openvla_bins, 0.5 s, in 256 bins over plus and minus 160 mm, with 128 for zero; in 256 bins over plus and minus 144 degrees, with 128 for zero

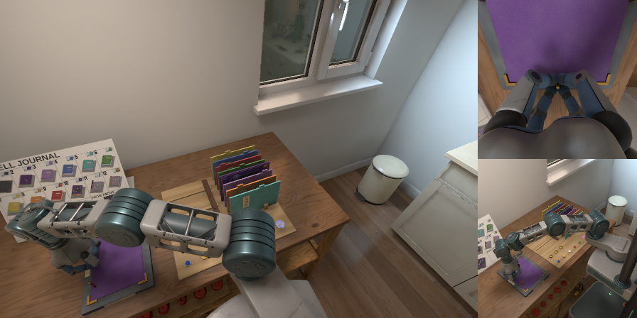R -485 338 720, 9 71 70, -38 68 -63, 0, tips 0 -8 156, 10 0 158, 0 10 157, -8 0 158. Base. Camera 796, 0 -73 -69

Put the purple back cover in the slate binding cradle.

127 129 129 128 128 128 17 128 103 140 164 128 152 128 161 149 92 128 152 128 128 128
